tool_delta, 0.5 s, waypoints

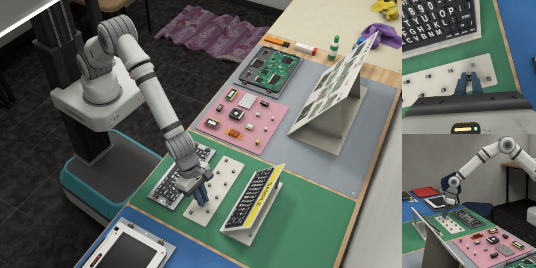R 0 1056 674, 28 93 -23, -64 0 -77, 12. Camera 1085, 0 74 67, 100 1 0

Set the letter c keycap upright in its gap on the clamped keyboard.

R468478463484496542497
